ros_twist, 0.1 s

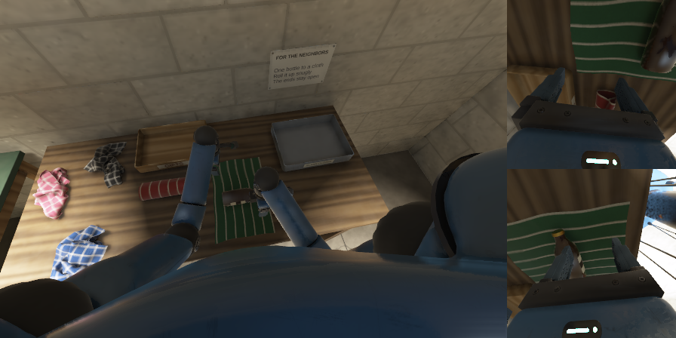R 339 -89 109, 0 5 -100, -100 0 0, 72. L 554 60 129, 17 0 -99, -97 17 -17, 94. Base. Camera 94 -12 865, 47 -9 -88, -19 -98 0

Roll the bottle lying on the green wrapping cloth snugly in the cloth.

right_twist: {linear: {x: -0.010, y: -0.003, z: -0.006}, angular: {x: 0.00, y: 0.00, z: 0.00}}
right_gripper: {position: 0.069}
left_twist: {linear: {x: -0.058, y: 0.006, z: -0.007}, angular: {x: 0.01, y: 0.04, z: 0.04}}
left_gripper: {position: 0.094}
cmd_vel: {linear: {x: 0.000, y: 0.000}, angular: {z: 0.00}}
